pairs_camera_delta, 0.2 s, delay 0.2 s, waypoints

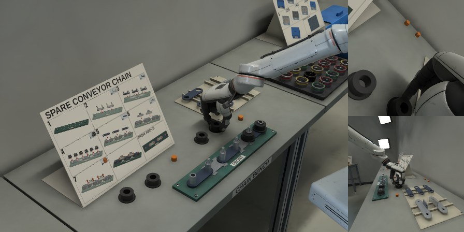R 153 28 1718, 8 76 64, -74 -39 55, 19, tips 22 37 176, 22 94 178, 9 61 98, -14 57 88, -30 57 79. Base. Camera 968, 3 -84 -54

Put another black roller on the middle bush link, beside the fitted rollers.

position x=+0 y=-2 z=-1 rotation rx=-0.1 ry=+0.1 rz=+0.3 grip=-15 thumb thumb_x=+1 thumb_y=+22 thumb_z=-6 index index_x=+4 index_y=-24 index_z=-7 middle middle_x=+0 middle_y=+0 middle_z=-6 ring ring_x=-1 ring_y=+1 ring_z=-6 little little_x=+0 little_y=+2 little_z=-5 | base forward=+0 left=-1 turn_left=+0.0
